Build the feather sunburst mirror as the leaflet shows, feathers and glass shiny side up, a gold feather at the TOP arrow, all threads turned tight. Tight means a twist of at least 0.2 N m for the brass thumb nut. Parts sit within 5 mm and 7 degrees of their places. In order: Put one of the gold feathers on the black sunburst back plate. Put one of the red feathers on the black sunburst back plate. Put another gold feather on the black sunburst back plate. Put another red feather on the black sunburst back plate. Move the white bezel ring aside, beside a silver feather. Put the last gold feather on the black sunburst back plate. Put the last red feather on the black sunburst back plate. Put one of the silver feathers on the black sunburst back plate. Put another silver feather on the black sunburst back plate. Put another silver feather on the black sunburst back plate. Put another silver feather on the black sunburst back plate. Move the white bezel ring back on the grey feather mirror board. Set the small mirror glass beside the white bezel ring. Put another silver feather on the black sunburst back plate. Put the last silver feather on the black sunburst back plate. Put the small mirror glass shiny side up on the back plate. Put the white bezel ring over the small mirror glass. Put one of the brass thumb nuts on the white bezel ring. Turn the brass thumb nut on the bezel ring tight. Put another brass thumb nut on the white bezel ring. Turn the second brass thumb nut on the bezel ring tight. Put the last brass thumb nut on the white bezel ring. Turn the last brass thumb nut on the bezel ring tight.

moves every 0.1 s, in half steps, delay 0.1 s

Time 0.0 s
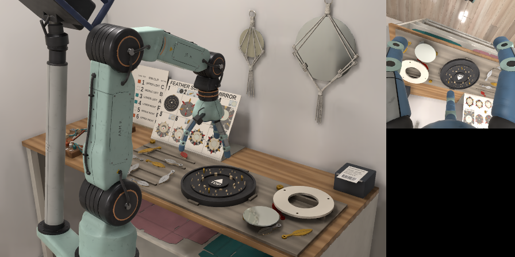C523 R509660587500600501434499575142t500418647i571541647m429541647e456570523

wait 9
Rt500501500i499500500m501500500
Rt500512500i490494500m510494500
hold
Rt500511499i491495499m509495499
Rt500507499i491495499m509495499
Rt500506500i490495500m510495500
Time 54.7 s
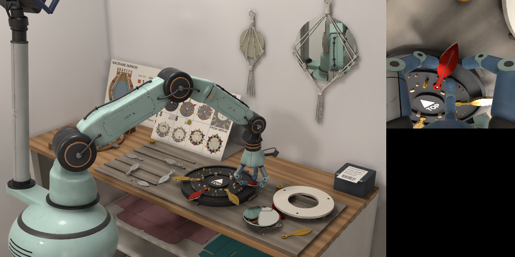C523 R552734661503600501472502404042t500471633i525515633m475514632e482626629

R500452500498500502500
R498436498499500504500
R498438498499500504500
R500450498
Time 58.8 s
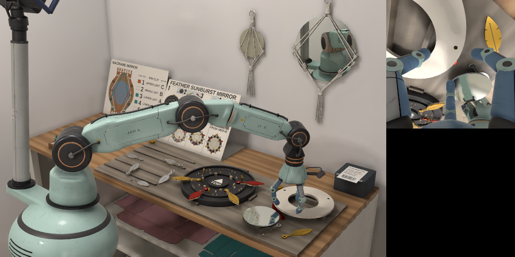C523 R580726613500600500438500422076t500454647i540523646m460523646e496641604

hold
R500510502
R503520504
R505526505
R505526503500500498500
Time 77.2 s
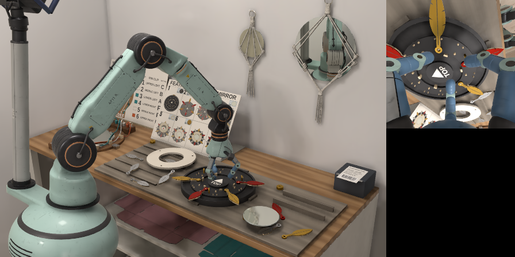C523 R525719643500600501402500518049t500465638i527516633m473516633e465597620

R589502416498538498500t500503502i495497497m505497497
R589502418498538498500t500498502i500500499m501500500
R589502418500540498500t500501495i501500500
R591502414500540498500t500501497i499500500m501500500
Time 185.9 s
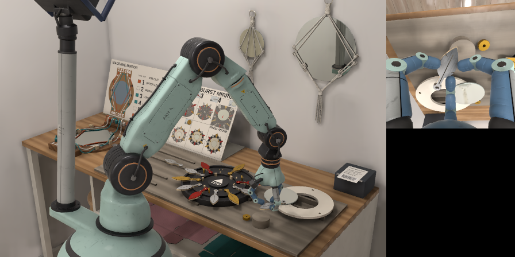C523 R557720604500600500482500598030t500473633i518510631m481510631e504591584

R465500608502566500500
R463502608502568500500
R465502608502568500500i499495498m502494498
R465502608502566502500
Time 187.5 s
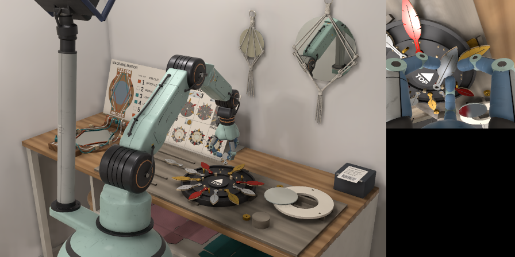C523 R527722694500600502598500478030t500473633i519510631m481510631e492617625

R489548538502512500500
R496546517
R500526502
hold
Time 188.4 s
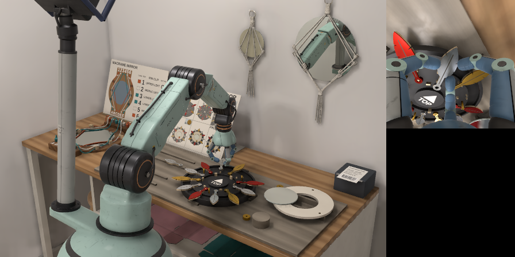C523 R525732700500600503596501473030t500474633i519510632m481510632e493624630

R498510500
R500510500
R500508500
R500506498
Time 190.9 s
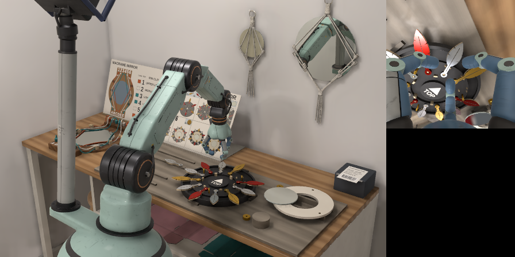C523 R519721700501600506599500489042t500471633i525514633m475514632e489616627

R487496506498436498500
R486496504497436496500
R483498507497436496500
R479498507500436498500
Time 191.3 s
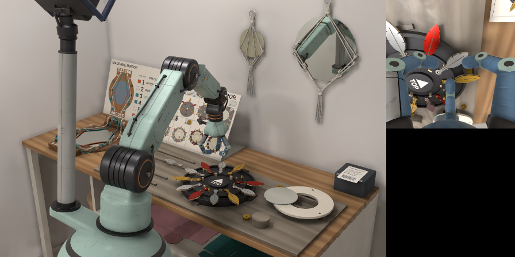C523 R516720701501600505593497537042t500471633i525514633m475514632e487616628

R477500509500436498500
R475500510497436496500
R471500510497434496500
R471500510498436498500
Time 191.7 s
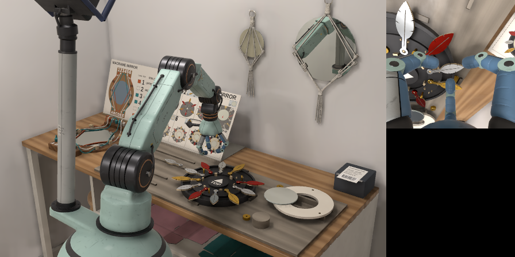C523 R510720703501600504563496577042t500471633i525514633m475514632e484615629

R471500510498436498500
R471500510498436498500
R471500510500436498500
R473500510500436498500
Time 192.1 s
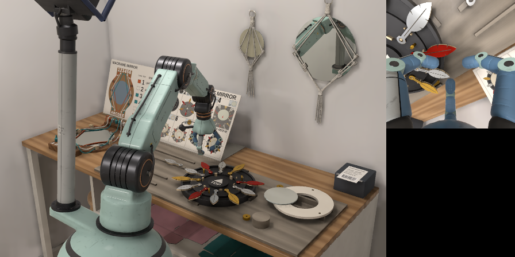C523 R504720706501600504519496598042t500471633i525514633m475514632e481616630

R471500510498436498500
R471500510498436498500
R473500510498436498500
R473500510498434498500
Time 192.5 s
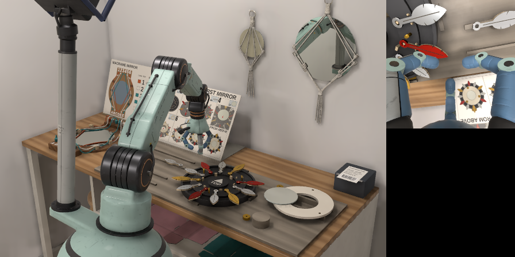C523 R498720708501600503470497595042t500471633i525514633m475514632e478616631

R473500510498436498500
R471502510498436500500
R471502510498436500500
R471500510500436498500
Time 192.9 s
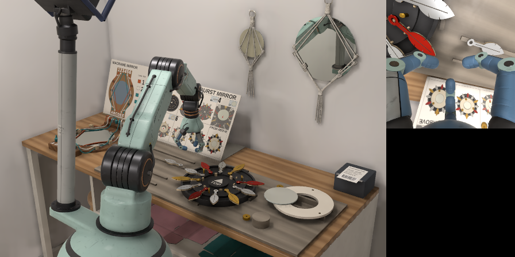C523 R492721710500600502428499569042t500471633i525514633m475514632e476617633

R471498510500436498500
R471498510498436500500
R473500510498434500500
R473502510500434500500
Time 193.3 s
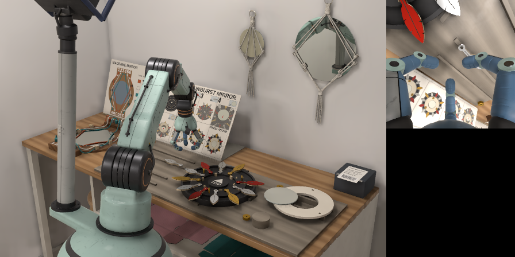C523 R485720712500600501404500527042t500471633i525514633m475514632e473618634

R471502510500436498500
R471500510498436498500
R473500510498436500500
R479502509498436500500
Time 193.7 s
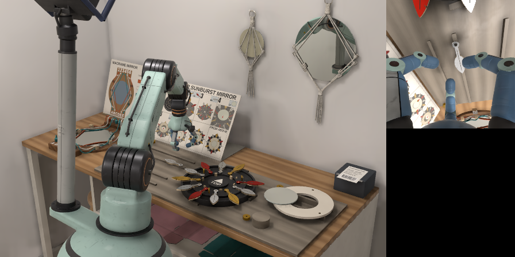C523 R479721714500600501403501477042t500471633i525514633m475514632e470620636

R483502507500436500500
R485502506500436500500
R486502504498436500500
R486508504498438500500
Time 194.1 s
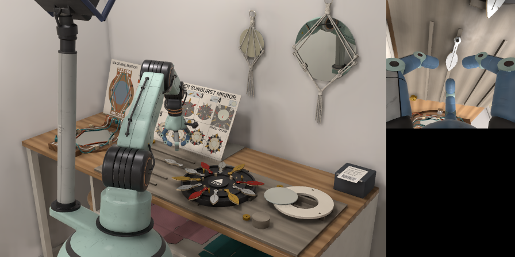C523 R476721716500600500425500433042t500471633i525514633m475514632e468621637

R475526510500456500500
R466542513500474500500
R475548510500488500500
R490546503
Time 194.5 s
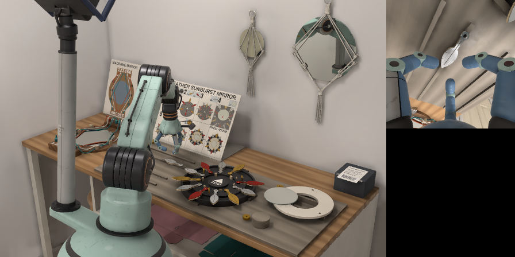C523 R470729718500600500443500418042t500471633i525514633m475514632e465626640

R498526500
hold
R500500500
hold
R500502500
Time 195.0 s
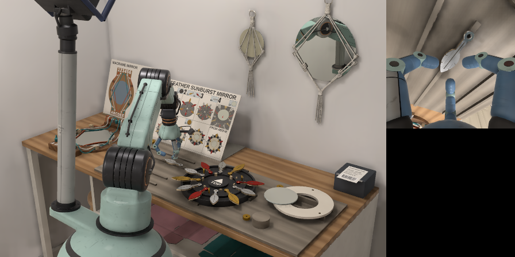C523 R470732718500600500443500418042t500471633i525514633m475514632e465628641

R500510498500498500500
R497518496500496500500
R498524498500496500500
R500526500
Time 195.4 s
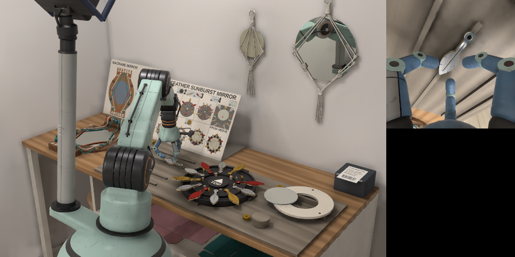C523 R469736717500600500445500417042t500471633i525514633m475514632e465630641

R500522500500498500500
R500516498
R500510498
R500504500
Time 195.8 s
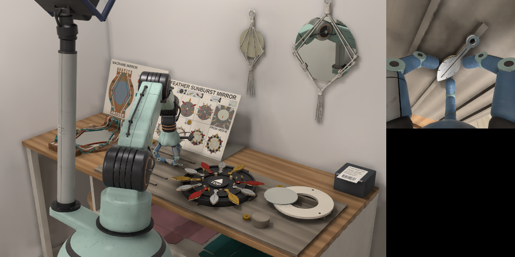C523 R469739717500600500446500416042t500471633i525514633m475514632e465632642

hold
hold
Rt500507500i495498500m504498501
hold
Ri495498500m504498500
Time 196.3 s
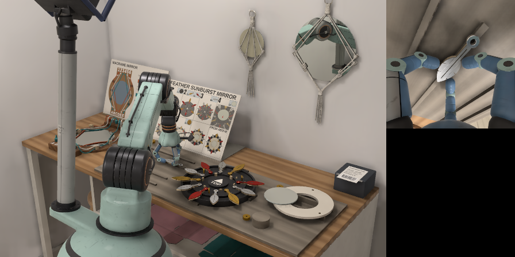C523 R469740717500600500446500416035t500476633i523513633m477513633e465632642

Rt500503500i495497500m505498500
Rt500499499i498499499m502499499
Rt500501498i495497497m505497497
Rt500504497i493495495m508495495
Rt500505497i493495495
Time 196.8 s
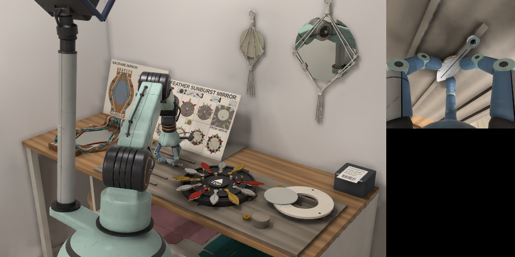C523 R469739717500600500446500416032t500476632i520512632m480512632e465632642

Rt500507497i493495496m507495496
hold
Rm506494496
Ri494494496
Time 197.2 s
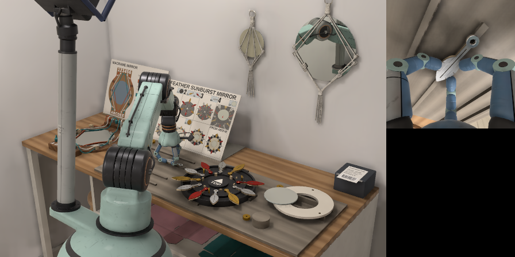C523 R469739717500600500446500416031t500476632i519512632m481512632e465632642

hold
hold
R500500500
R500498500m505493497
hold
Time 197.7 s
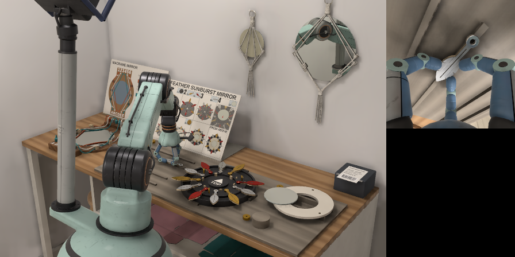C523 R469739717500600500446500416031t500476633i519512632m481512632e465632642

R500494500
R500476500
R502452500
R515426492i495493496
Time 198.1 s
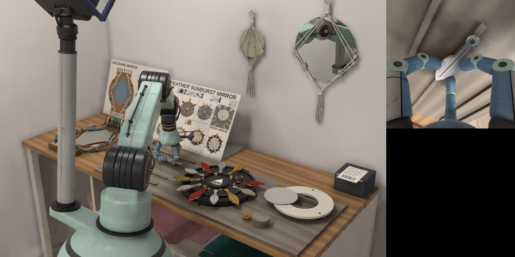C523 R469736717500600500446500416030t500475633i519512632m481511632e465629641

R530414486500504500500
R542438480500526500500
R549472477500550500500
R564492470500562500500
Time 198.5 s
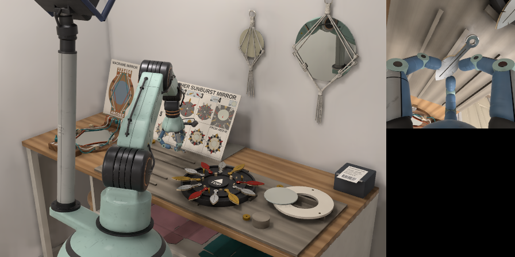C523 R477721714500600501435501424030t500475633i519511632m481511632e469619635

R578496464500564500500
R585498459500566498500i496493497m504493497
R587500459500566498500
R587500459500566500500
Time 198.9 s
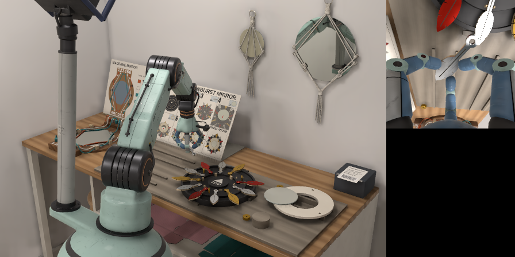C523 R494720706501600501406501465030t500475633i519511632m481511632e478615631

R587500459500564500500
R587500459500564498500
R587500459502566498500
R587500459502566498500
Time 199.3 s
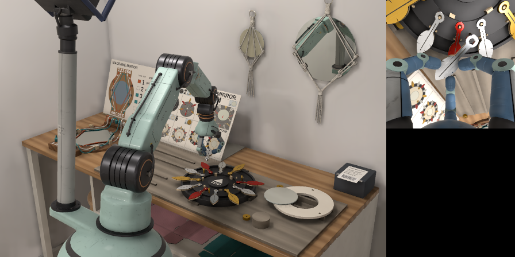C523 R513720697501600501401501514030t500474633i519511632m481511633e486613626

R587500459500564500500t500508495i497494497m503494497
R587500459500564500500
R585500459502564498500
R574500465502564498500
